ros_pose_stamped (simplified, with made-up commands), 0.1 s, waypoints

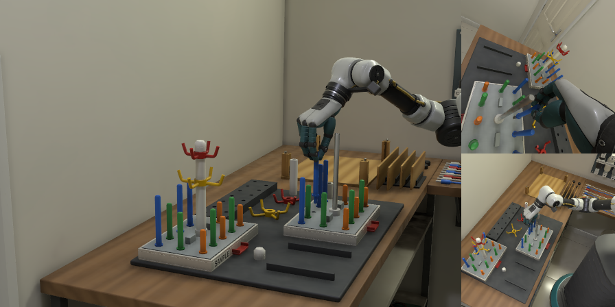R 474 -329 179, 5 2 -100, 90 44 5, 2, tips 15 38 124, 24 57 125, 6 54 124, -10 42 56, -22 42 51. Base. Camera 925 1207 541, -15 -96 -22, -99 16 0
pose: {position: {x: 0.4740, y: -0.3288, z: 0.1793}, orientation: {x: 0.529, y: 0.848, z: 0.020, w: 0.017}}
gripper: {position: 0.0023}
thumb: {thumb_x: 0.0149, thumb_y: 0.0380, thumb_z: 0.1235}
index: {index_x: 0.0242, index_y: 0.0568, index_z: 0.1248}
middle: {middle_x: 0.0061, middle_y: 0.0538, middle_z: 0.1245}
ring: {ring_x: -0.0104, ring_y: 0.0422, ring_z: 0.0560}
little: {little_x: -0.0218, little_y: 0.0416, little_z: 0.0513}
base: {forward: 0.0000, left: 0.0000, turn_left: 0.000}

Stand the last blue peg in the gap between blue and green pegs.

pose: {position: {x: 0.4748, y: -0.3271, z: 0.1674}, orientation: {x: 0.527, y: 0.850, z: 0.022, w: 0.014}}
gripper: {position: 0.0000}
thumb: {thumb_x: 0.0170, thumb_y: 0.0516, thumb_z: 0.1185}
index: {index_x: 0.0221, index_y: 0.0477, index_z: 0.1212}
middle: {middle_x: 0.0055, middle_y: 0.0483, middle_z: 0.1213}
ring: {ring_x: -0.0106, ring_y: 0.0424, ring_z: 0.0557}
little: {little_x: -0.0210, little_y: 0.0407, little_z: 0.0521}
base: {forward: 0.0006, left: -0.0001, turn_left: 0.000}
